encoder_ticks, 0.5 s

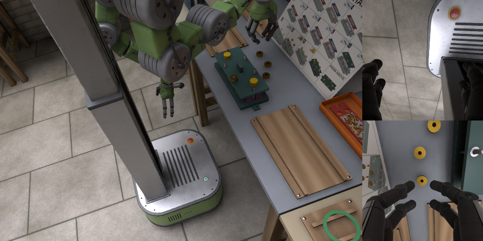R joints -31 0 75 25 136 125 -11, 491 47 897, -1 -1 -100, -100 5 1, 24, tips 19 -20 147, 18 20 147, -18 20 147, -18 -20 147. L joints -17 -29 -6 82 17 -74 129, 67 215 525, -24 12 -96, -2 -99 -12, 126, tips 18 74 147, 18 -74 147, -18 -74 147, -18 74 147. Torso joints 721. Base. Camera 22 -769 1601, 7 62 -78, 94 -30 -15
1696,2054,2899,2329,3590,3476,1927,24,19,-20,147,18,20,147,-18,20,147,-18,-20,147,1858,1715,1983,2979,2245,1210,3517,126,18,74,147,18,-74,147,-18,-74,147,-18,74,147,721,0,0,2048

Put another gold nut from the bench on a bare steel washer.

1697,2058,2821,2337,3656,3364,1965,24,19,-20,147,18,21,147,-18,20,147,-18,-20,147,1859,1715,1983,2980,2246,1209,3516,126,18,74,147,18,-74,147,-18,-74,147,-18,74,147,721,0,0,2048
